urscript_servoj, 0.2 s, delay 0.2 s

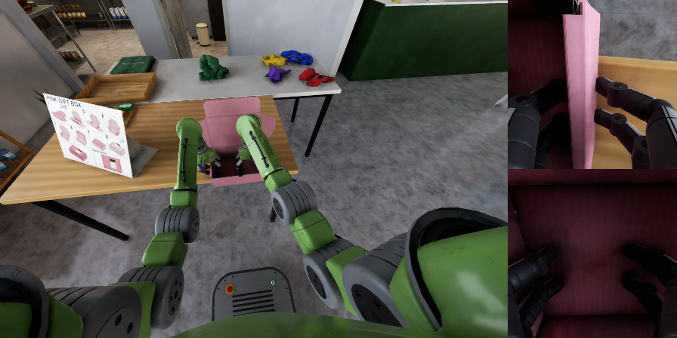R joints -16 15 62 24 42 -122 -34, 594 -49 818, 5 1 -100, -3 100 1, 64, tips 18 -41 147, 18 39 146, -18 40 147, -18 -39 147. L joints -5 16 41 57 64 -144 -23, 588 124 826, 4 -12 -99, -3 99 -13, 3, tips 19 8 144, 18 -12 144, -18 -12 144, -18 7 144. Torso joints 622. Base. Camera 104 -7 1461, 59 -7 -80, -12 -99 0
servoj([-0.2809, 0.2659, 1.0836, 0.4191, 0.7326, -2.1328, -0.5856]) # right
rq_move(126) # right
set_thumb([0.018, -0.041, 0.147]) # right
set_index([0.018, 0.039, 0.146]) # right
set_middle([-0.018, 0.040, 0.147]) # right
set_ring([-0.018, -0.039, 0.147]) # right
servoj([-0.0867, 0.2753, 0.7136, 1.0008, 1.1243, -2.5152, -0.4086]) # left
rq_move(248) # left
set_thumb([0.019, 0.008, 0.144]) # left
set_index([0.018, -0.012, 0.144]) # left
set_middle([-0.018, -0.012, 0.144]) # left
set_ring([-0.018, 0.007, 0.144]) # left
set_torso([0.622])
set_base([0.000, 0.000, 0.0000])

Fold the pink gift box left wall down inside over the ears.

servoj([-0.2857, 0.2470, 1.0587, 0.4413, 0.6979, -2.0915, -0.6041]) # right
rq_move(85) # right
set_thumb([0.018, -0.045, 0.148]) # right
set_index([0.018, 0.055, 0.147]) # right
set_ring([-0.018, -0.041, 0.147]) # right
servoj([-0.1352, 0.2991, 0.7138, 0.9780, 1.0532, -2.5387, -0.3767]) # left
rq_move(255) # left
set_thumb([0.019, -0.013, 0.132]) # left
set_index([0.018, 0.012, 0.131]) # left
set_middle([-0.018, 0.013, 0.130]) # left
set_ring([-0.018, -0.023, 0.124]) # left
set_base([0.000, 0.000, -0.0001])
